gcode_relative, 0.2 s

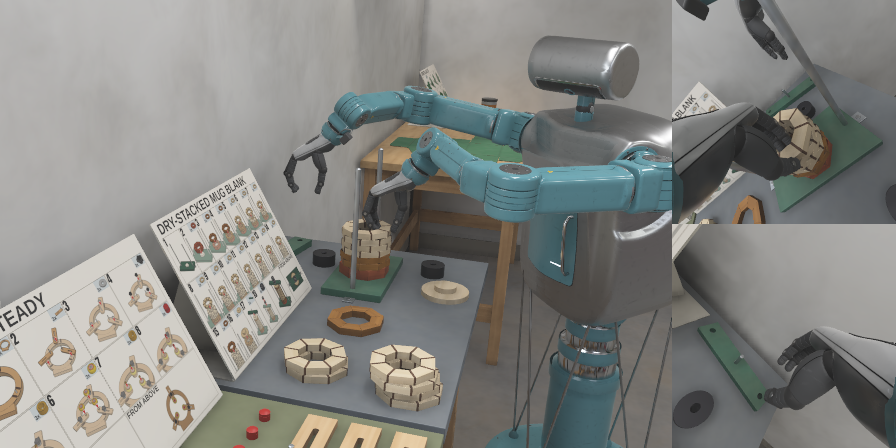R 656 -300 172, 0 0 -100, 91 -42 0, 41, tips 15 19 125, 21 75 125, 4 75 125. L 515 -95 134, 0 0 -100, -87 50 0, 21, tips 15 -29 124, 21 -64 126, 4 -65 126. Base. Camera 1035 1387 652, -25 -92 -31, -97 25 4

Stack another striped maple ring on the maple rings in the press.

T1 G91 G1 X0.0 Y0.0 Z0.0 A0.0 B0.0 C0.0 S40.9
T2 G91 G1 X0.0 Y0.2 Z-3.2 A0.0 B0.0 C0.0 S22.8
T2 M100 (thumb) 0.2 2.3 0.3
T2 M100 (index) -0.1 -2.4 0.3
T2 M100 (middle) 0.0 -1.7 0.2
